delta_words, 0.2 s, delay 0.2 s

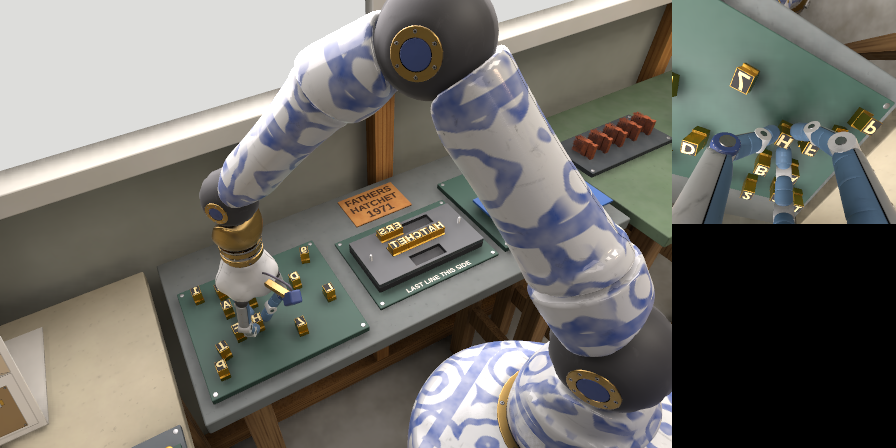R -169 639 453, -5 100 -2, -92 -5 -39, 16, tips 0 -14 146, 15 8 147, -15 8 147. Base. Camera 665, -4 69 72, 100 6 0

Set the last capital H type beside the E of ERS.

R right 3 up 24 away 2 close 16t500507496i487494493m512494494 B500500500
